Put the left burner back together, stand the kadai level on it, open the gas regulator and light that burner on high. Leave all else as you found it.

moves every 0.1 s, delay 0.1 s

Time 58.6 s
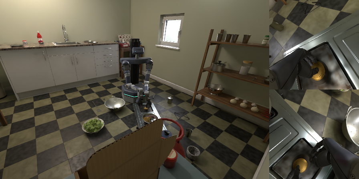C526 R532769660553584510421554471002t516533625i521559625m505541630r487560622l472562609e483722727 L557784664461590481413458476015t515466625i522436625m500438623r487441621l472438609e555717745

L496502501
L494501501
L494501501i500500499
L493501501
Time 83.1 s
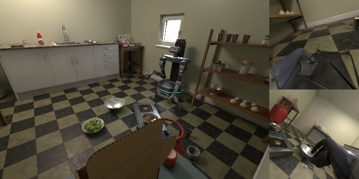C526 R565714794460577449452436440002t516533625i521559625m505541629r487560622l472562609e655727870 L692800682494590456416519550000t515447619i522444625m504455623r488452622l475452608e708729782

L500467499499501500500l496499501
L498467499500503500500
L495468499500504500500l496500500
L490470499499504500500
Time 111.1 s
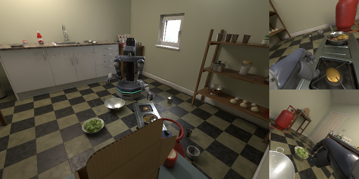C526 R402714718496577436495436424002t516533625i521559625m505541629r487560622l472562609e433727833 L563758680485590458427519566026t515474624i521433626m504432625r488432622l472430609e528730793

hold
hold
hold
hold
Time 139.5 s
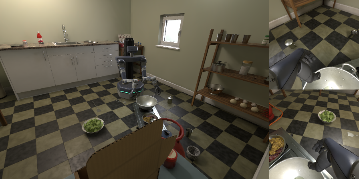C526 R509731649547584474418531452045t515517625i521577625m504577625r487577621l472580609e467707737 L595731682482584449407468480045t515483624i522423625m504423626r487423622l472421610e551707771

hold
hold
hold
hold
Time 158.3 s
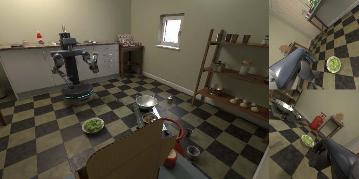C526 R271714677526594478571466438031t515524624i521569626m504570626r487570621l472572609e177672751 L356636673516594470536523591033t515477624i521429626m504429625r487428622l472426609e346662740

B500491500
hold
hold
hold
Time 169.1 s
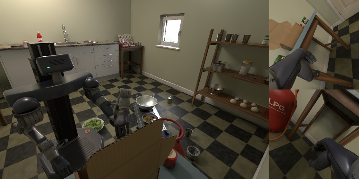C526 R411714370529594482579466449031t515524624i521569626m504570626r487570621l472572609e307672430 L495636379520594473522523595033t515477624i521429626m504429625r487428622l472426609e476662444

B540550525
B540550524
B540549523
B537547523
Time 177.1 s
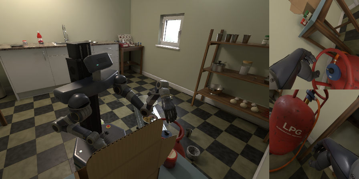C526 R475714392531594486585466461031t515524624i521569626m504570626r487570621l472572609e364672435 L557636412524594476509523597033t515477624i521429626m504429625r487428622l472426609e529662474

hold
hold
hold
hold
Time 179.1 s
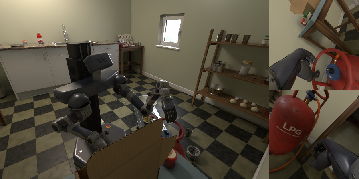C526 R475714392531594486585466461031t515524624i521569626m504570626r487570621l472572609e364672435 L557636412524594476509523597033t515477624i521429626m504429625r487428622l472426609e529662474

hold
hold
hold
hold
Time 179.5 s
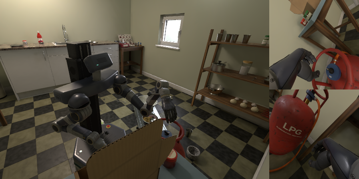C526 R475714392531594486585466461031t515524624i521569626m504570626r487570621l472572609e364672435 L557636412524594476509523597033t515477624i521429626m504429625r487428622l472426609e529662474

hold
hold
hold
hold
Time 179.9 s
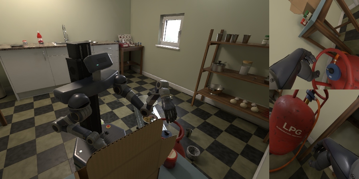C526 R475714392531594486585466461031t515524624i521569626m504570626r487570621l472572609e364672435 L557636412524594476509523597033t515477624i521429626m504429625r487428622l472426609e529662474

hold
hold
hold
hold
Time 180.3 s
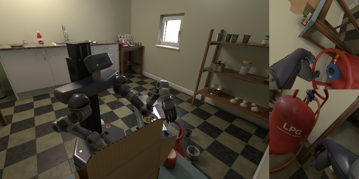C526 R475714392531594486585466461031t515524624i521569626m504570626r487570621l472572609e364672435 L557636412524594476509523597033t515477624i521429626m504429625r487428622l472426609e529662474

hold
hold
hold
hold
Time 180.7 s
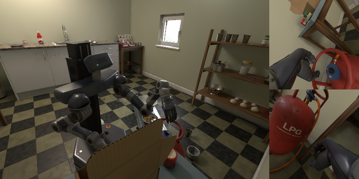C526 R475714392531594486585466461031t515524624i521569626m504570626r487570621l472572609e364672435 L557636412524594476509523597033t515477624i521429626m504429625r487428622l472426609e529662474

hold
hold
hold
hold
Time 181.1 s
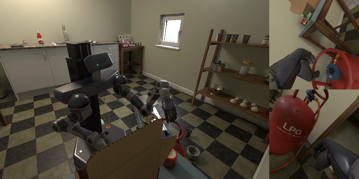C526 R475714392531594486585466461031t515524624i521569626m504570626r487570621l472572609e364672435 L557636412524594476509523597033t515477624i521429626m504429625r487428622l472426609e529662474

hold
hold
hold
hold
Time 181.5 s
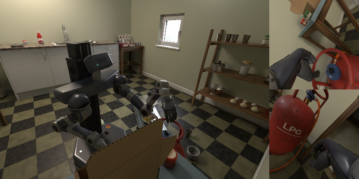C526 R475714392531594486585466461031t515524624i521569626m504570626r487570621l472572609e364672435 L557636412524594476509523597033t515477624i521429626m504429625r487428622l472426609e529662474

hold
hold
hold
hold
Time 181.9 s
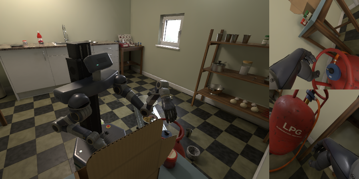C526 R475714392531594486585466461031t515524624i521569626m504570626r487570621l472572609e364672435 L557636412524594476509523597033t515477624i521429626m504429625r487428622l472426609e529662474

hold
hold
hold
hold
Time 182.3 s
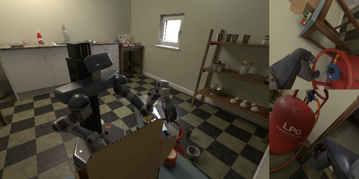C526 R475714392531594486585466461031t515524624i521569626m504570626r487570621l472572609e364672435 L557636412524594476509523597033t515477624i521429626m504429625r487428622l472426609e529662474

hold
hold
hold
hold
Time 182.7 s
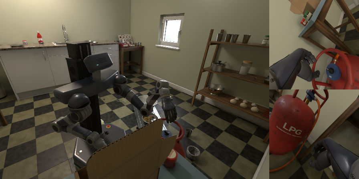C526 R475714392531594486585466461031t515524624i521569626m504570626r487570621l472572609e364672435 L557636412524594476509523597033t515477624i521429626m504429625r487428622l472426609e529662474

hold
hold
hold
hold
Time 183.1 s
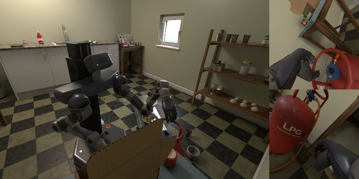C526 R475714392531594486585466461031t515524624i521569626m504570626r487570621l472572609e364672435 L557636412524594476509523597033t515477624i521429626m504429625r487428622l472426609e529662474

hold
hold
hold
hold
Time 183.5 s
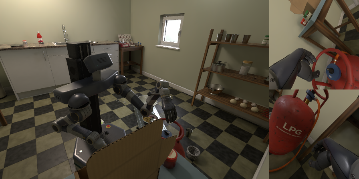C526 R475714392531594486585466461031t515524624i521569626m504570626r487570621l472572609e364672435 L557636412524594476509523597033t515477624i521429626m504429625r487428622l472426609e529662474

hold
hold
hold
hold
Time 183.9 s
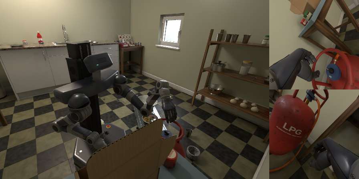C526 R475714392531594486585466461031t515524624i521569626m504570626r487570621l472572609e364672435 L557636412524594476509523597033t515477624i521429626m504429625r487428622l472426609e529662474

hold
hold
hold
hold
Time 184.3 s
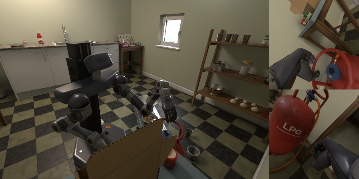C526 R475714392531594486585466461031t515524624i521569626m504570626r487570621l472572609e364672435 L557636412524594476509523597033t515477624i521429626m504429625r487428622l472426609e529662474

hold
hold
hold
hold
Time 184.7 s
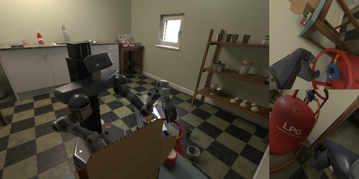C526 R475714392531594486585466461031t515524624i521569626m504570626r487570621l472572609e364672435 L557636412524594476509523597033t515477624i521429626m504429625r487428622l472426609e529662474

hold
hold
hold
hold
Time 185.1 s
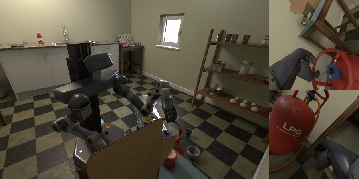C526 R475714392531594486585466461031t515524624i521569626m504570626r487570621l472572609e364672435 L557636412524594476509523597033t515477624i521429626m504429625r487428622l472426609e529662474

hold
hold
hold
hold
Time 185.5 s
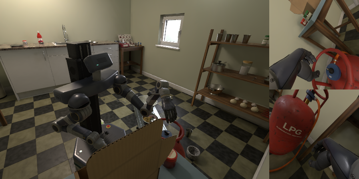C526 R475714392531594486585466461031t515524624i521569626m504570626r487570621l472572609e364672435 L557636412524594476509523597033t515477624i521429626m504429625r487428622l472426609e529662474

L500500500501504499500
L500500499502508498500
L500501499502511497500
L500501499503513497500
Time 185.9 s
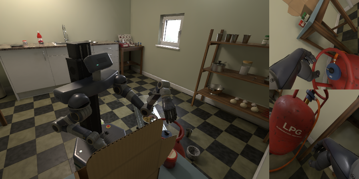C526 R475714392531594486585466461031t515524624i521569626m504570626r487570621l472572609e364672435 L557637412524594476519520596033t515477624i521429626m504429625r487428622l472426609e530660474

L500501499503515497500
L500501499503515496500e508490505
L500501499504515496500e510488509
L500501499504516496500e511487511
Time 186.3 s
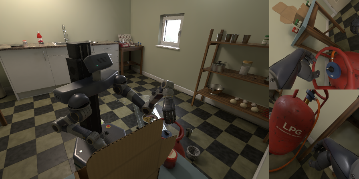C526 R475714392531594486585466461031t515524624i521569626m504570626r487570621l472572609e364672435 L558637411523594476542513590033t515477624i521429626m504429625r487428622l472426609e533656476

L499501499503516496500e511486510
L500500500503515496500e510485509
L500499500503515496500e509484508
L499500500504515496500e508483507
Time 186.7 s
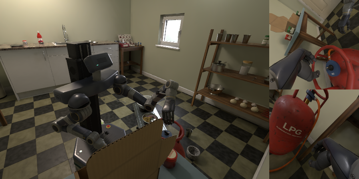C526 R475714392531594486585466461031t515524624i521569626m504570626r487570621l472572609e364672435 L558638410523594475563505577033t515477624i521429626m504429625r487428622l472426609e538649480

L500500501504515496500e508482506
L499499501503514497500e507483506
L499499500503511497500e506484506
L500499500502509498500e505485505
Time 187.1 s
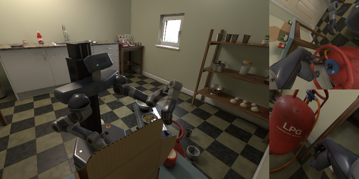C526 R475714392531594486585466461031t515524624i521569626m504570626r487570621l472572609e364672435 L558638411523594475578497563033t515477624i521429626m504429625r487428622l472426609e541641482

L500499500501505499500
hold
hold
hold
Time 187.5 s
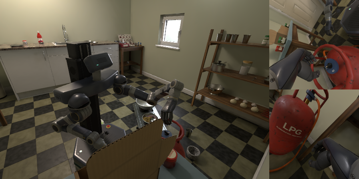C526 R475714392531594486585466461031t515524624i521569626m504570626r487570621l472572609e364672435 L558638410523594475580496559033t515477624i521429626m504429625r487428622l472426609e542639483

hold
hold
hold
hold
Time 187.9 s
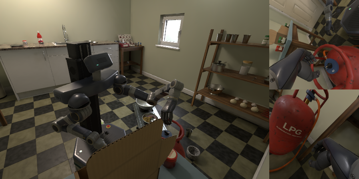C526 R475714392531594486585466461031t515524624i521569626m504570626r487570621l472572609e364672435 L558638410523594475580496559033t515477624i521429626m504429625r487428622l472426609e542639483

hold
hold
hold
hold
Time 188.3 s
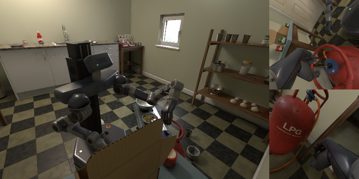C526 R475714392531594486585466461031t515524624i521569626m504570626r487570621l472572609e364672435 L558638410523594475580496560033t515477624i521429626m504429625r487428622l472426609e542639483

hold
hold
hold
L500507500503500502500e501498504
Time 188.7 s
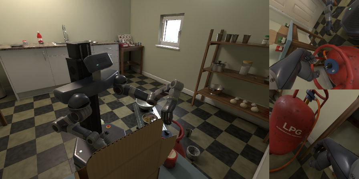C526 R475714392531594486585466461031t515524624i521569626m504570626r487570621l472572609e364672435 L558638410523594475580496560033t515477624i521429626m504429625r487428622l472426609e542639483

L501515500505500505500e502496504
L502523500506500506500e500502501
L502529500506500506500e498508499
L501529500504500504500
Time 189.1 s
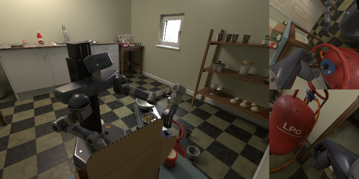C526 R475714392531594486585466461031t515524624i521569626m504570626r487570621l472572609e364672435 L558648411515598484581497559033t515477624i521429626m504429625r487428622l472426609e542640484

L500525500
L499520501
L499515501
L499512500
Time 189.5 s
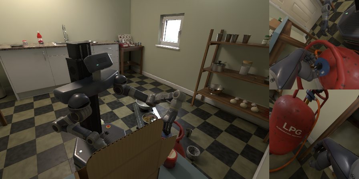C526 R475714392531594486585466461031t515524624i521569626m504570626r487570621l472572609e364672435 L558657411514598485581498559033t515477624i521429626m504429625r487428622l472426609e541646485

L499511500
L500506500
L500502500
hold
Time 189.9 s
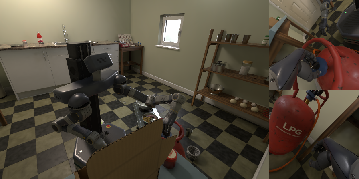C526 R475714392531594486585466461031t515524624i521569626m504570626r487570621l472572609e364672435 L559661410514598485581498559033t515477624i521429626m504429625r487428622l472426609e540648485

hold
L499499501
hold
Lt500495500i500506500m500505500r500505500l500506500
